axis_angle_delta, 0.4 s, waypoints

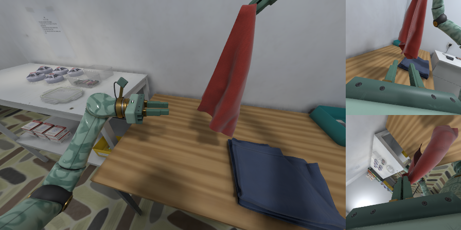R 541 -178 1285, 24 67 -71, -59 -48 -65, 2. L 527 28 1023, 10 -99 -10, -100 -10 0, 29. Base. Head 0 40. Camera 204 0 1264, 77 0 -64, 0 -100 0

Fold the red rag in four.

right position: -1.4 0.9 -1.2; rotation: 0.00 0.05 1.00 10.6; gripper: 0.3
left position: -2.2 0.1 -1.3; rotation: 0.00 0.03 -1.00 2.7
base: 0.0 0.0 0.0
